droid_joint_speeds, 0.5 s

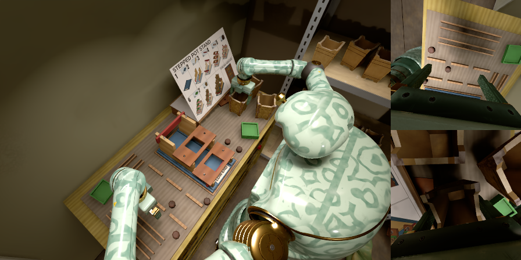R joints 69 69 -62 106 117 -112 -18, 454 -383 913, 0 0 -100, -100 1 0, 90. L joints 119 69 -106 118 132 -108 -8, 425 332 1005, 0 0 -100, 100 0 0, 110. Torso joints 295. Base. Camera 148 371 1739, 37 -44 -82, -79 -61 -3

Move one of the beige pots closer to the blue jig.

[0.21, -0.12, -0.06, 0.08, 0.20, -0.23, 0.33, 0.27, 0.00, 0.00, 0.00, 0.00, 0.00, 0.00, 0.00, 0.00, 0.000, 0.000, 0.000, 0.000]
